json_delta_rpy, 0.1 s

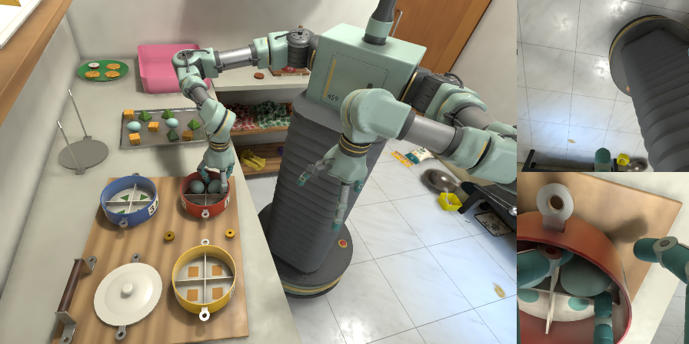R 428 -239 49, 0 0 -100, -43 90 0, 58, tips 0 -36 146, 32 19 146, -32 19 148. L 438 114 238, 0 0 -100, 0 -100 0, 142, tips 0 82 147, 71 -41 147, -71 -41 147. Base. Camera 940 176 732, -64 -34 -69, -55 83 10

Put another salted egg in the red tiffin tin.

{"right": {"grip": 0.41}}
